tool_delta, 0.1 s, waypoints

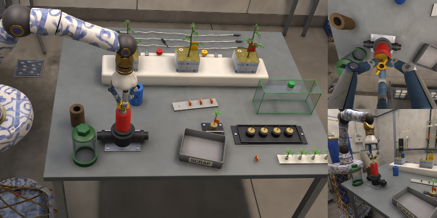R -48 1100 1094, 0 100 0, 94 0 -35, 16, tips 0 -18 146, 13 7 146, -13 7 146. Base. Camera 1326, 6 72 69, 100 -9 0

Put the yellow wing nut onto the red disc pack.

R499501504500500500486t500510495i488493493m512491493 B501500500
